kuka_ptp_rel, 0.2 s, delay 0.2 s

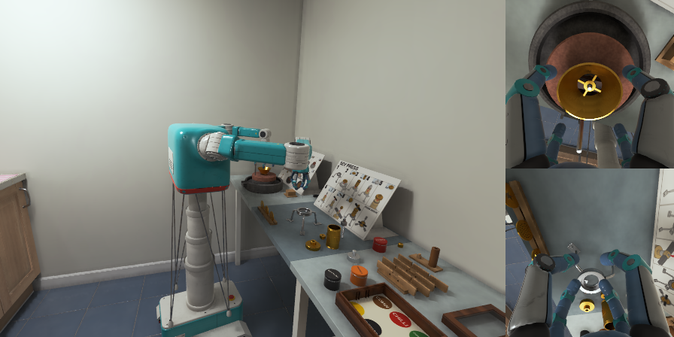R joints 69 62 -61 104 88 -92 120, 458 -271 165, 0 -1 -100, 44 -90 0, 40, tips 0 -27 123, 27 0 123, 0 27 123, -27 0 123. L joints 78 52 -70 89 -91 88 21, 512 231 164, 1 0 -100, 85 -52 1, 106, tips 0 60 123, 60 0 123, 0 -59 123, -60 0 123. Torso joints 478. Base. Camera -238 -1237 532, 40 89 -23, 91 -41 2

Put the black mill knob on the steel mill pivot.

R: GRIP(39.8)
L: GRIP(106.5)
